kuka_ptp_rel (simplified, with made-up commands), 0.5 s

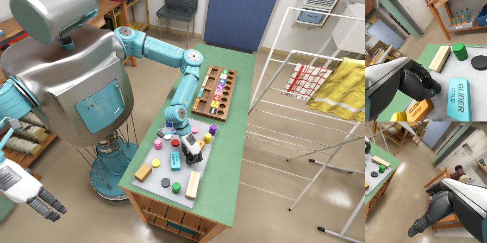R joints 111 89 -71 140 86 -87 50, 369 -331 308, 0 0 -100, 100 0 0, 96, tips 15 -12 123, 21 106 124, 4 106 125. L joints 84 31 -95 103 39 -70 78, 537 93 68, 0 0 -100, -100 9 0, 27, tips 15 -25 124, 24 -67 125, 7 -68 125. Torso joints 300. Base. Camera 710 -257 797, -34 53 -78, 81 58 4

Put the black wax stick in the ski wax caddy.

R: PTP_REL {A1 -0.01, A2 0.07, A3 -0.01, A4 -0.03, A5 0.01, A6 0.06, A7 -0.09}
L: PTP_REL {A1 7.12, A2 14.65, A3 2.01, A4 9.42, A5 8.23, A6 -0.97, A7 -5.57}
L: GRIP(12.7)
L: SET_thumb({thumb_x 0.2, thumb_y -3.0, thumb_z -0.9})
L: SET_index({index_x 0.1, index_y 1.1, index_z -0.1})
L: SET_middle({middle_x -0.4, middle_y 1.0, middle_z 0.2})
